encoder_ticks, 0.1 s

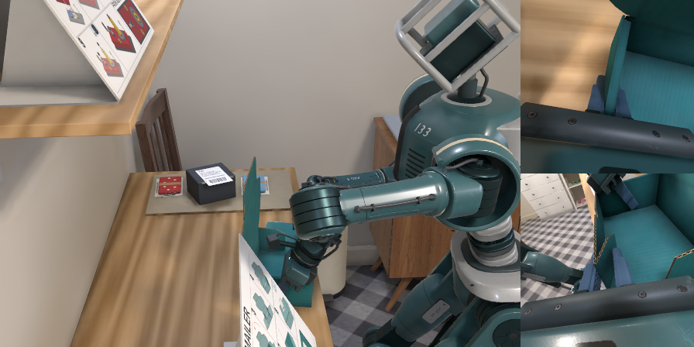R joints 0 34 -20 108 -80 65 -77, 346 -78 820, 2 95 -31, 100 -2 0, 18. L joints 95 28 -130 121 -144 65 -66, 427 115 803, 53 -1 -85, -3 -100 -1, 9. Torso joints 369. Base. Camera 325 1320 1670, 10 -90 -42, -100 -10 -2
2043,2440,1820,3273,1139,2788,1169,18,3125,2367,565,3429,411,2786,1296,9,369,0,0,2048

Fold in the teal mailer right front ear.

2035,2443,1821,3282,1137,2784,1170,7,3122,2365,563,3430,402,2790,1302,4,369,0,0,2048
